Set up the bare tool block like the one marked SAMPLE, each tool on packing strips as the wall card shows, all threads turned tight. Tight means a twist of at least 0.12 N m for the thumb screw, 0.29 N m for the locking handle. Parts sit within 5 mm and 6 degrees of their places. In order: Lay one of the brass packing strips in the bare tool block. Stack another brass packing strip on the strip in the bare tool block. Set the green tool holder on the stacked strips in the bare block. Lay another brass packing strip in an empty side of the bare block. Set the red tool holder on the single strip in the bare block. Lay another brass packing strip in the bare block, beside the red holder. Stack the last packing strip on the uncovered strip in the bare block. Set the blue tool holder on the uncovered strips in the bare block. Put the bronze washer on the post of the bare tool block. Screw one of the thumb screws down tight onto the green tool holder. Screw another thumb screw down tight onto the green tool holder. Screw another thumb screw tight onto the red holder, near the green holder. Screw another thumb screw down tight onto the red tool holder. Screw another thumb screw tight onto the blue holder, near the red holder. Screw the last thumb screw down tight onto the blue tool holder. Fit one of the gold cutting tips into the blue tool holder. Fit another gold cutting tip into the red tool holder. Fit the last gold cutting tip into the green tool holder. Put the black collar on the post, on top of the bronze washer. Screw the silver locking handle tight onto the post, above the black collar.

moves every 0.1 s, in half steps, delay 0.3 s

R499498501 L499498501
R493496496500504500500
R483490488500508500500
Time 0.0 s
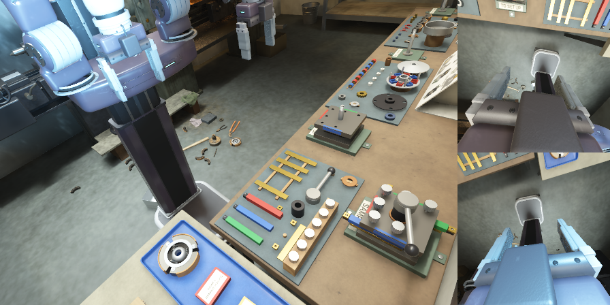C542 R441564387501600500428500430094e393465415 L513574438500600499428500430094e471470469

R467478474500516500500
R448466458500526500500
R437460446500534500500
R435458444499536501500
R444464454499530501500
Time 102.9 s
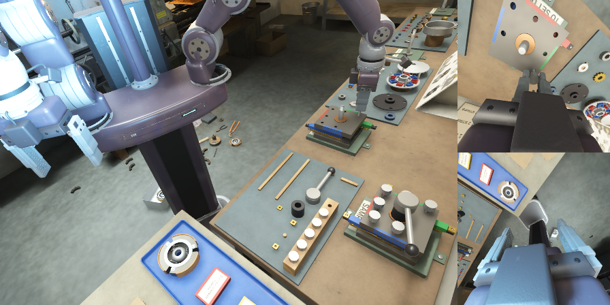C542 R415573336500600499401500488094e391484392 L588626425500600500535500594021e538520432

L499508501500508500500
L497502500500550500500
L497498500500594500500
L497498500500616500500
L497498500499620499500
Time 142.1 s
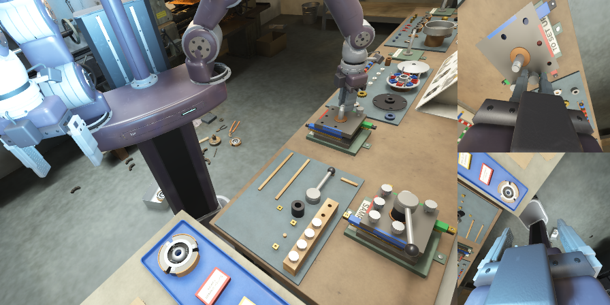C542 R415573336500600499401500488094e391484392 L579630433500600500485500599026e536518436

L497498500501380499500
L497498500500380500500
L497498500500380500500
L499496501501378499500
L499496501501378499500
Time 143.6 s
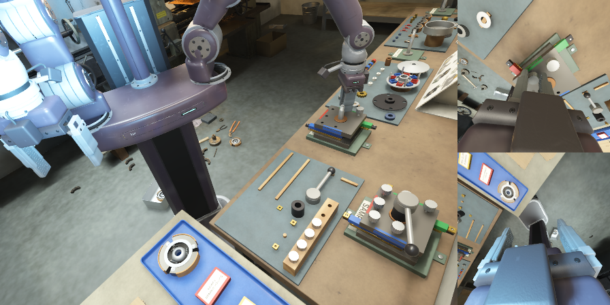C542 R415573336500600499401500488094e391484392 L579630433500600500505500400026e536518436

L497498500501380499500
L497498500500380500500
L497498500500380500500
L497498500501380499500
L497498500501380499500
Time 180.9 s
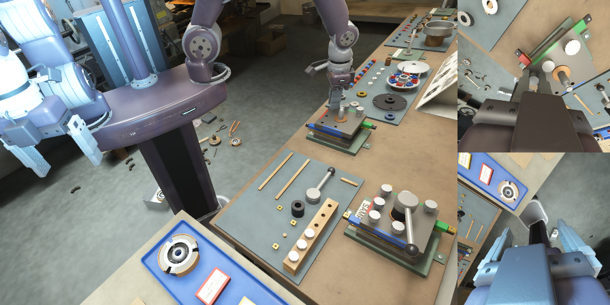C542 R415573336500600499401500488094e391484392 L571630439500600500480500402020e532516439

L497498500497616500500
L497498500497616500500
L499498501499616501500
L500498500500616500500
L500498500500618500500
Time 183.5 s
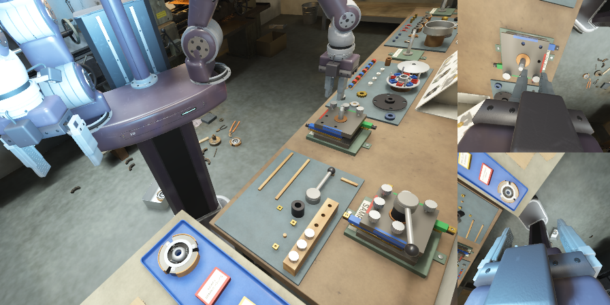C542 R415573336500600499401500488094e391484392 L566614426501600500421500561027e521504433

L449510383499406501500
L450518382499408501500
L450524382497408500500
L450530382499408499500
L450534384499408499500
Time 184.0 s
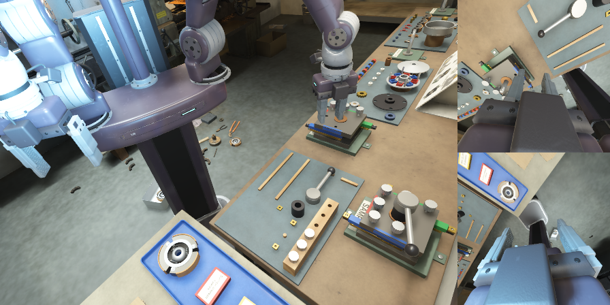C542 R415573336500600499401500488094e391484392 L553614392500600501404501473038e514504413

L450536384497406500500
L451536383497406500500
L451538383497408500500
L453538387497412497500
L455536396497418497500
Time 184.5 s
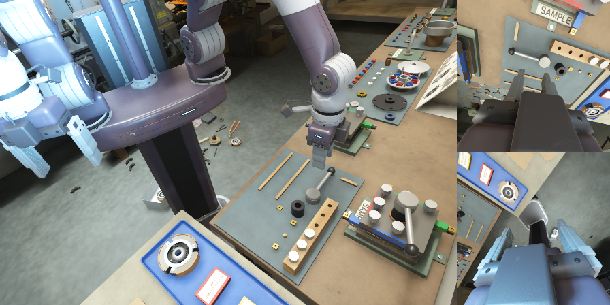C542 R415573335500600499401500488094e391484392 L540622360500600501458501409038e510515393

L461532413497430500500
L470530432497444500500
L481524454497462500500
L488518473497478500500
L493508487497490500500
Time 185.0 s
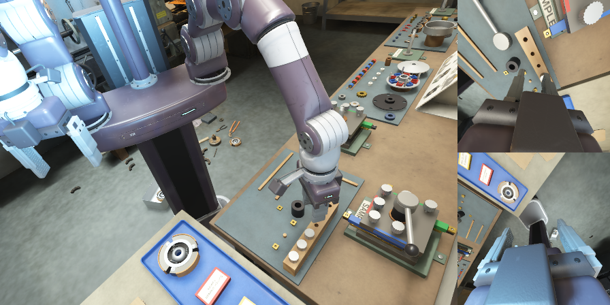C542 R415573335500600499401500488094e391484392 L530631335500600501525501403038e505527380

L497502497
hold
hold
hold
hold
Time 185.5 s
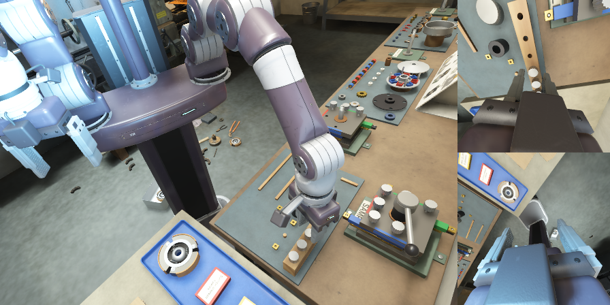C542 R415573335500600499401500488094e391484392 L527635327500600500543500410038e504533376

L501498501
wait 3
L500508503
L499518504
L499522504
L500520503
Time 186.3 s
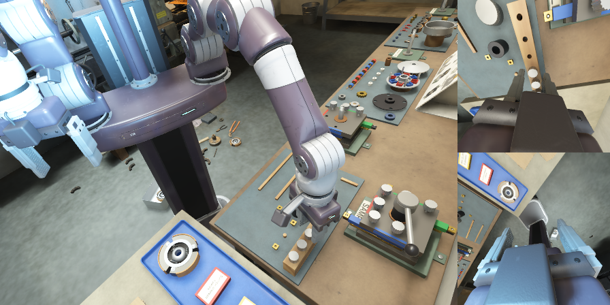C542 R415573335500600499401500488094e391484392 L527635327500600500543500410038e504534376

L500516503
L499512501
L499506501
L499502501500500500462
hold
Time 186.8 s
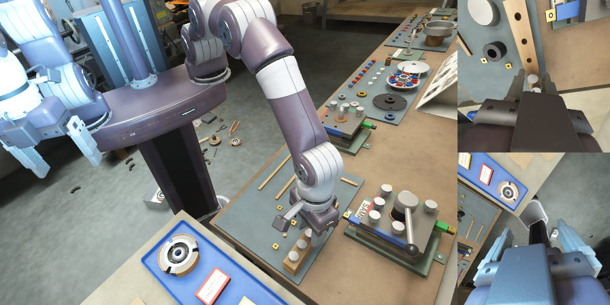C542 R415573335500600499401500488094e391484392 L527640328500600500543500410038e505537375

hold
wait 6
L499498504
hold
hold
hold
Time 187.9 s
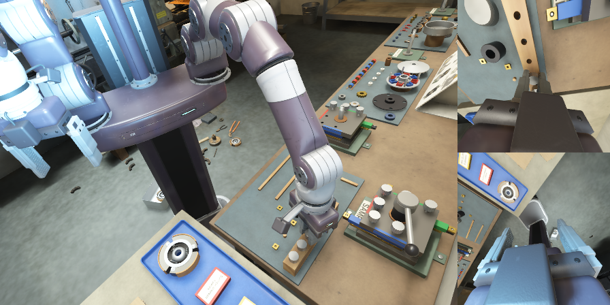C542 R415573335500600499401500488094e391484392 L527641328500600500543500410021e505538375

L499480501
L499462501
L499450501
L500444506500498500500
L505446517500490500500
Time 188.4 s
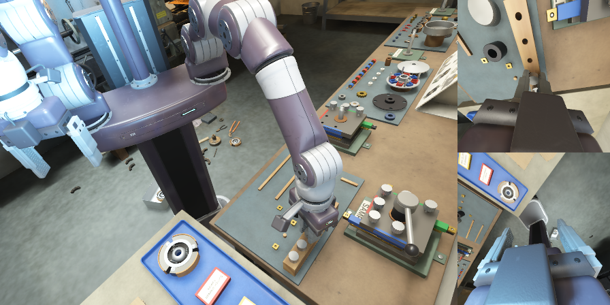C542 R415573335500600500401500488094e391484392 L527639328500600500543500410021e504537375

L512454536500478500500
L524462566501458499500
L533466595501438499500
L540472614500426500500
L543478622501420501500
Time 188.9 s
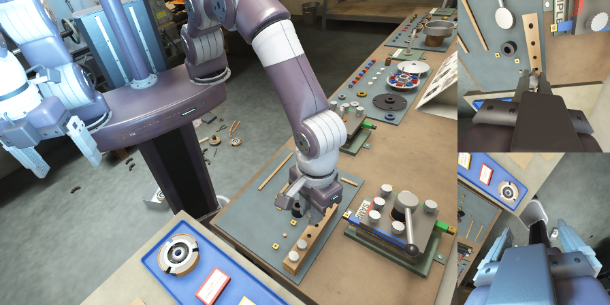C542 R415573335500600500401500488094e391484392 L529626333500600499554499416021e504526380

L544482624503418500500
L544486624503420500500
L543492625503420500500
L543496625503418500500
L544498624501418499500
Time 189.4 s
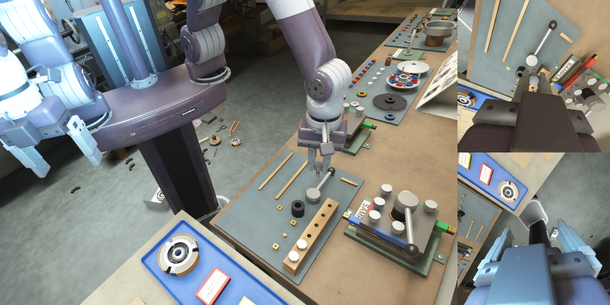C542 R415573336500600500401500488094e391484392 L540620364500600499595500470021e509512397

L544500624501418499500
L544502624504418499500
L543504622504420499500
L542506618503422500500
L539506613503426500500
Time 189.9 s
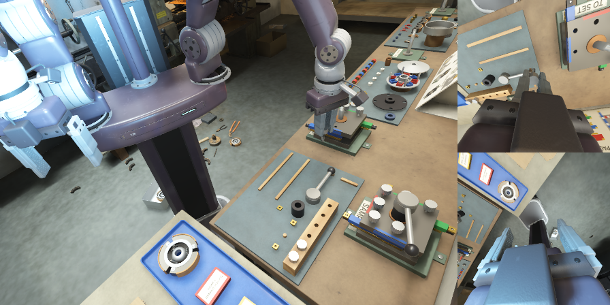C542 R415573335501600500401500488094e391484392 L552620397500600498590501544021e515506415

L532506594503438500500
L525506573503452497500
L516506548503468497500
L509504530501480499500
L504502516
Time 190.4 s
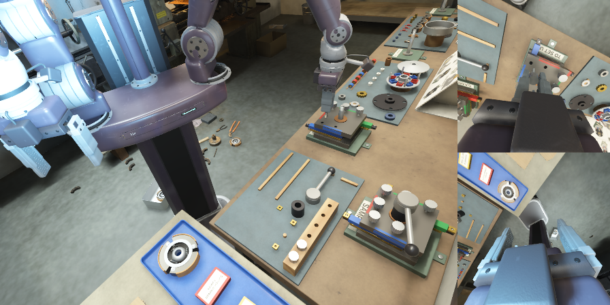C542 R415573336500600499401500488094e391484392 L562621425499600499545501589021e522507431

hold
hold
hold
hold
hold
L499498499
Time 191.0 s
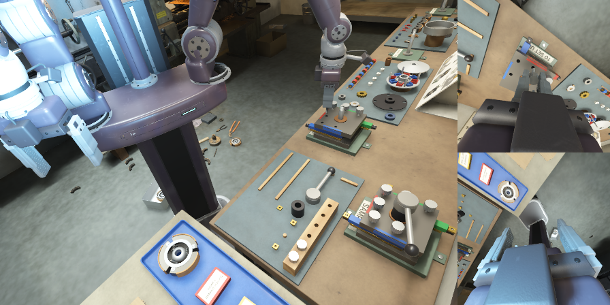C542 R415573336500600499401500488094e391484392 L564623431500600500534500594021e524508435

L499498496
hold
L497496500
hold
L499498501
L499504501
L499508501
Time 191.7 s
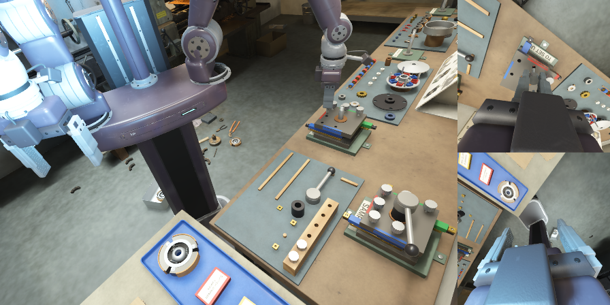C542 R415573336500600499401500488094e391484392 L564623430500600500534500594021e524508435

L497510500
L497510500
L497508500
L497508500
hold
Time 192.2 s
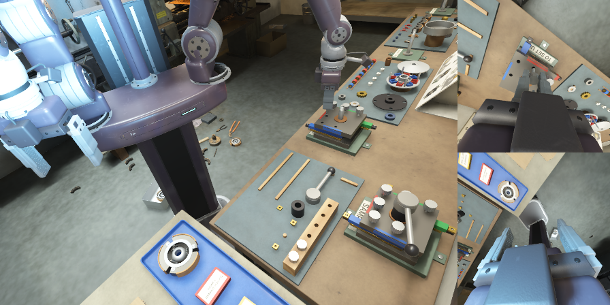C542 R415573336500600499401500488094e391484392 L564624430500600500534500594021e525509435

hold
hold
L499508501
L499516501
L499514499
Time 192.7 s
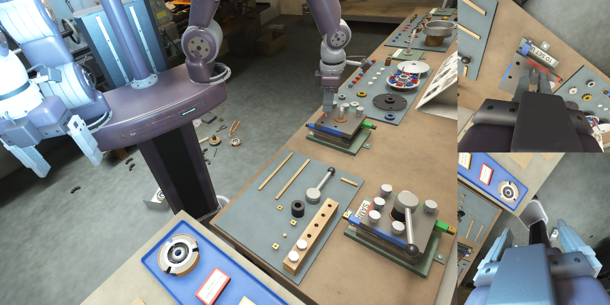C542 R415573336500600499401500488094e391484392 L564626430500600500534500594021e526510435

L499508499500508500500
L497502500500550500500
L499500501500594500500
L499500501500616500500
L499500501499620501500
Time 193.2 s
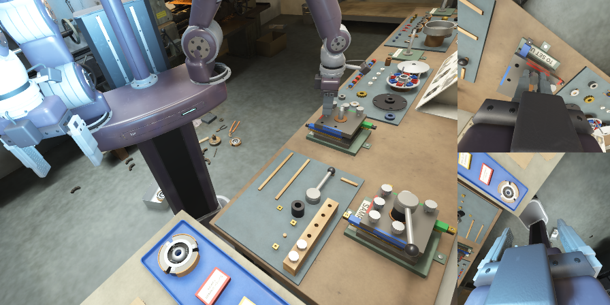C542 R415573336500600499401500488094e391484392 L564629430500600500536500593021e528513434

L497500500499620501500
L497500500499620501500
L497500500499620501500
L497500500499620501500
L497500500499620501500
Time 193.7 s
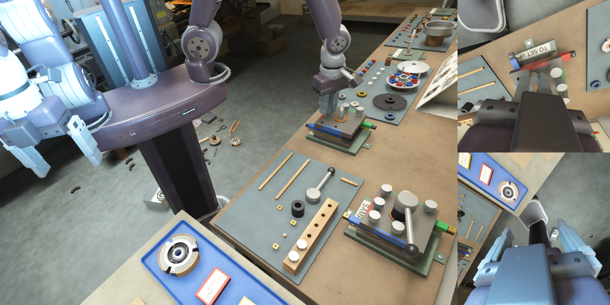C542 R415573336500600499401500488094e391484392 L564630430500600500598500520021e528513434

L497500500499620501500
L497500500499622501500
L497500500499622501500
L497500500499620501500
L497500500499620501500
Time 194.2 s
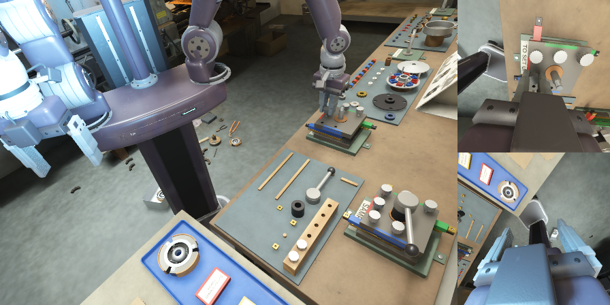C542 R415573336500600499401500488094e391484392 L564630430501600500561500420021e528513434

L497500500499620501500
L497500500499620501500
L497500500499620501500
L499500501499620501500
L499500501500620500500
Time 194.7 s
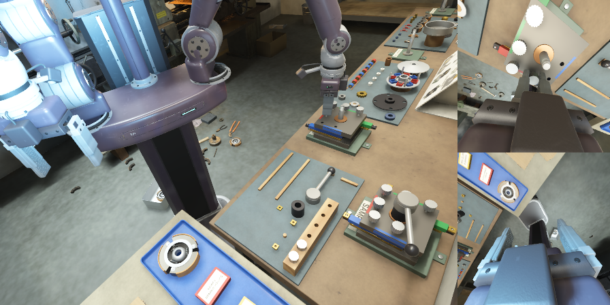C542 R415573336500600499401500488094e391484392 L564630430500600500454500411021e528513434

L499500501500620500500
L499500501499622501500
L499500501499622501500
L499500501499620501500
L499500501500620500500
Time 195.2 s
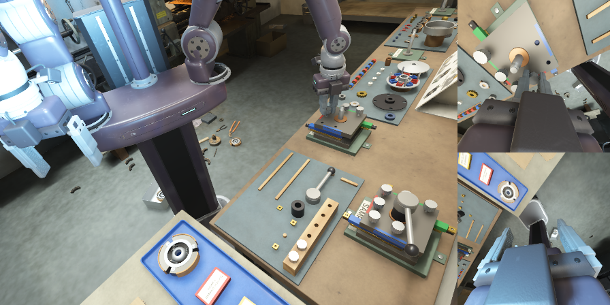C542 R415573336500600499401500488094e391484392 L564630430500600500400500502021e528513434

L499500501499620499500
L499500501499612501510
L499500501500572500506
hold
hold
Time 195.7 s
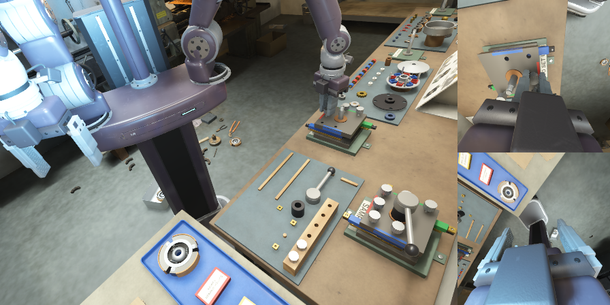C542 R415573336500600499401500488094e391484392 L564630430500600500469500595023e528513434

hold
hold
hold
L499496499500450500500
L499496499500402500500
L499496501500382500500
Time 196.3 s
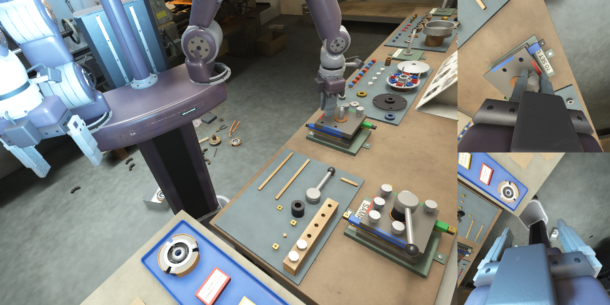C542 R415573336500600499401500488094e391484392 L564630430500600500489500599027e528513434

L499496501500380500500
L497498500501378499500
L497498500503380500500
L497498500500380500500
L497498500500380500500
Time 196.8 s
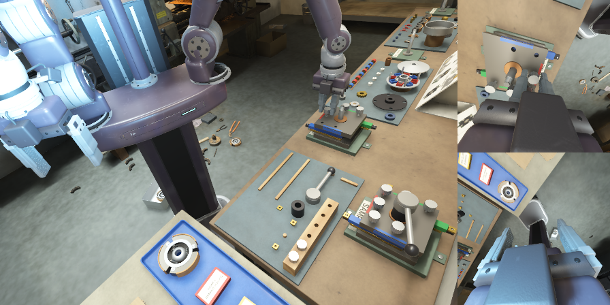C542 R415573336500600499401500488094e391484392 L564630430500600500415500552027e528513434

L499498501500380500500
L500498500503380500500
L497498500503378500500
L497498500500380500500
L497498500500380500500
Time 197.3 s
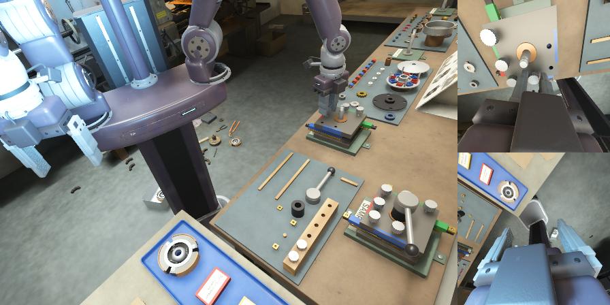C542 R415573336500600499401500488094e391484392 L564630430500600500416500446027e528513434

L499498501501380499500
L499498501501380499500
L497498500500380500500
L497498500500378500500
L499498499501378499500
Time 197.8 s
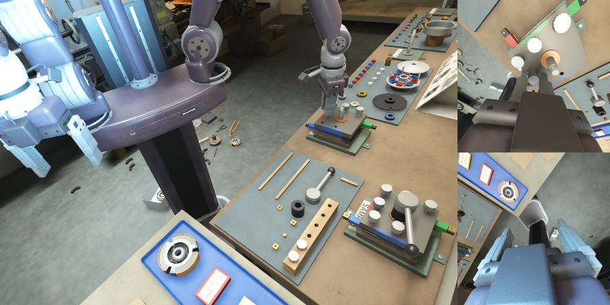C542 R415573336500600499401500488094e391484392 L564630430500600500523500403027e528513434

L499498499501380499500
L497498500500380500500
L499498501500380500500
L499498501501380499500
L497498500501380499500
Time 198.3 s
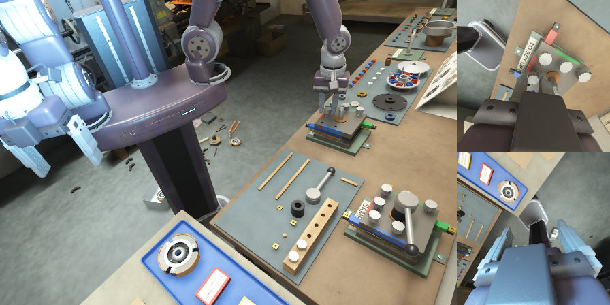C542 R415573336500600499401500488094e391484392 L564630430500600500595500468027e528513434

L497498500501380499500
L497498500501380499500
L499498501500388500473
L499498501500430500500
L497498500500474500500
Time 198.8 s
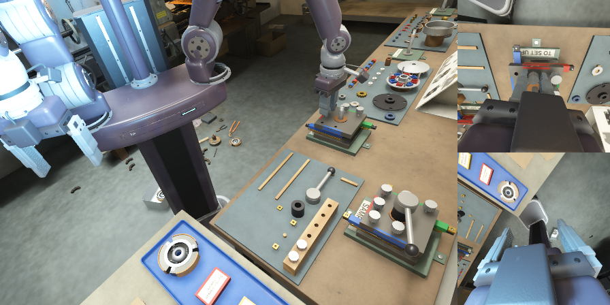C542 R415573336500600499401500488094e391484392 L564630430500600500570500572027e528513434

hold
L499498501500508500500
L499498501500550500500
L499498501500596500500
L499498501500616500500
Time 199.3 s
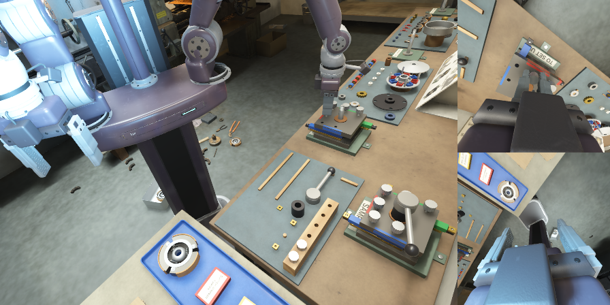C542 R415573336500600499401500488094e391484392 L564630430500600500534500594021e528513434

L497498500500620500500
L497498500499620501500
L497498500499620501500
L497498500499620501500
L497498500499622501500
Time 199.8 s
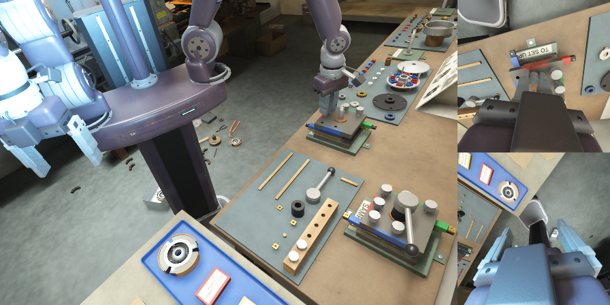C542 R415573336500600499401500488094e391484392 L564630430500600500595500530021e528513434

L497498500499622501500
L497498500499620501500
L497500500499620501500
L497500500499620501500
L497500500499620501500
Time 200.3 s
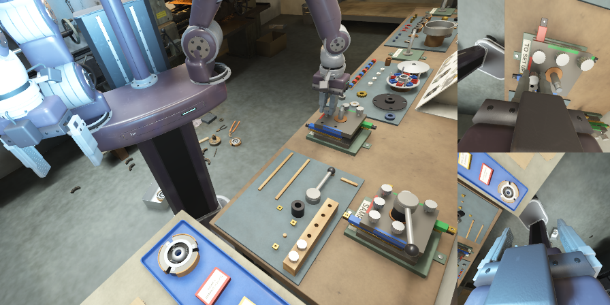C542 R415573336500600499401500488094e391484392 L564630430501600500569500427021e528513434

L497500500499620501500
L497500500499620501500
L497500500500620500500
L497500500500622500500
L497500500499622501500
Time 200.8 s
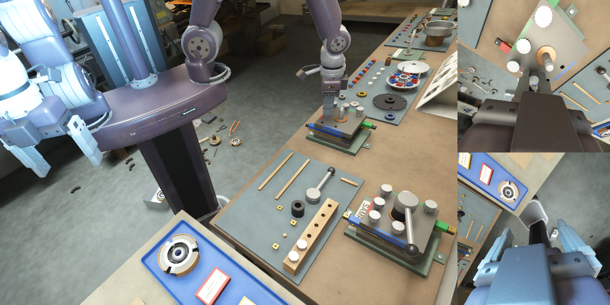C542 R415573336500600499401500488094e391484392 L564630430500600500454500411021e528513434

L499500501499620501500
L499500501499620501500
L499498501499620501500
L499498501499620501500
L499498501499620501500
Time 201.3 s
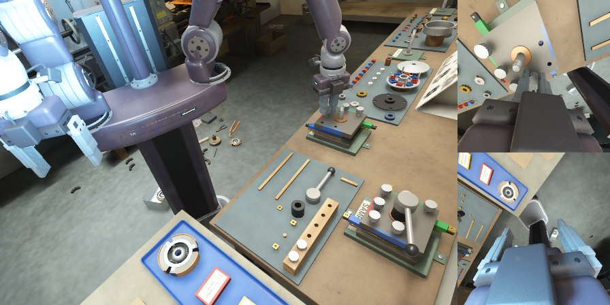C542 R415573336500600499401500488094e391484392 L564630430500600500400500491021e528513434

L499498501499622501500
L499500501499622499500
L499500501499612499510
L499498501500570500506
L499498501500526500500
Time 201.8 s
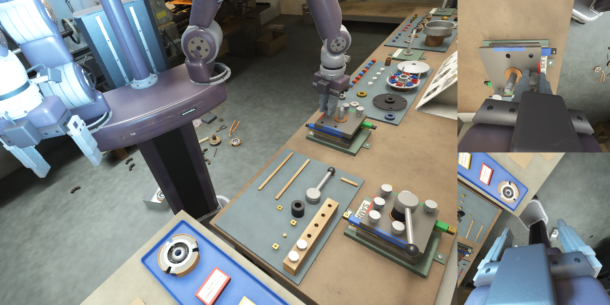C542 R415573336500600499401500488094e391484392 L564630430500600500459500591021e528513434

L499498499
hold
hold
hold
L499498501500450500500
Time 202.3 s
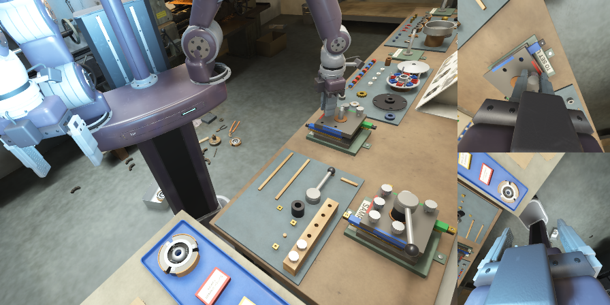C542 R415573336500600499401500488094e391484392 L564630430500600500490500599027e528513434

L499498501500400500500
L499498501500382500500
L497498500501380499500
L497498500501378499500
L497498500500380500500
L497498500501380501500
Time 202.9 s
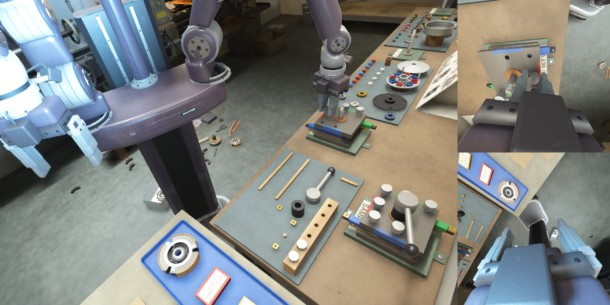C542 R415573336500600499401500488094e391484392 L564630430500600500437500578027e528513434

L497498500501380501500
L500498500501380499500
L499498501501380499500
L497498500500380500500
L497498500500378500500
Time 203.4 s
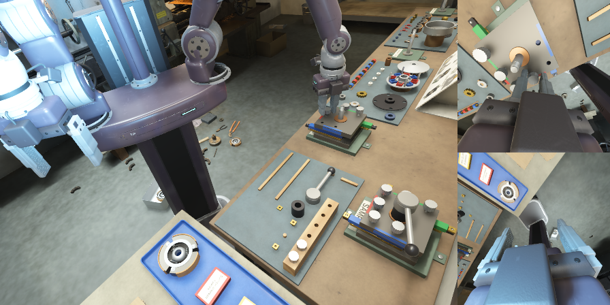C542 R415573336500600499401500488094e391484392 L564630430500600500403500477027e528513434

L499498501500378500500
L499498501501380499500
L499498499501380499500
L499498499500380500500
L497498500500380500500
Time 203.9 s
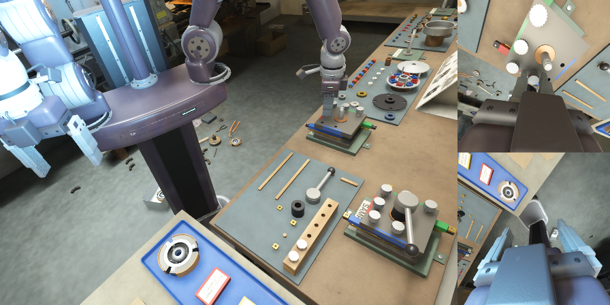C542 R415573336500600499401500488094e391484392 L564630430500600500479500402027e528513434

L497498500500380500500
L497498500501380499500
L499498501501380499500
L499498501500380500500
L499498501500380500500
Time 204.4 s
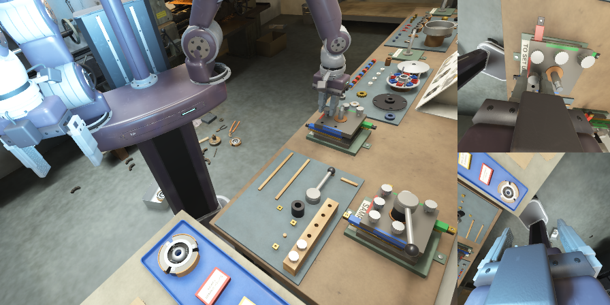C542 R415573336500600499401500488094e391484392 L564630430500600500579500439027e528513434

L497498500501380499500
L499498499501380499500
L499498499500378500500
L497498500500388500473
L499498501501430499500
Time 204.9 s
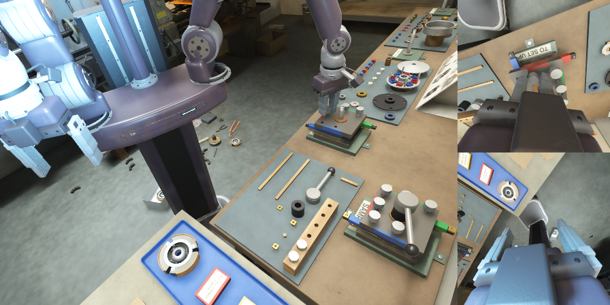C542 R415573336500600499401500488094e391484392 L564630430500600500590500544027e528513434

L499498501501474499500
hold
L497498500500508500500
L497498500500550500500
L497498500500596500500
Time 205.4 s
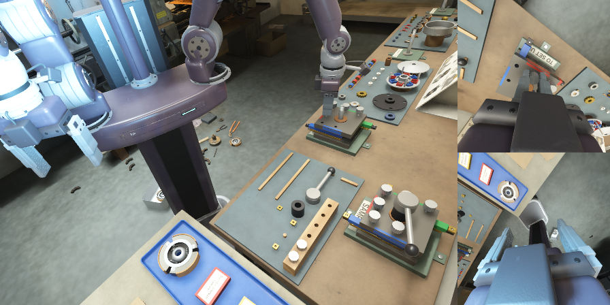C542 R415573336500600499401500488094e391484392 L564630430500600500533500594020e528513434

L497498500500616500500
L499498501499620501500
L499498501499620501500
L499498501499620501500
L499498501499620501500
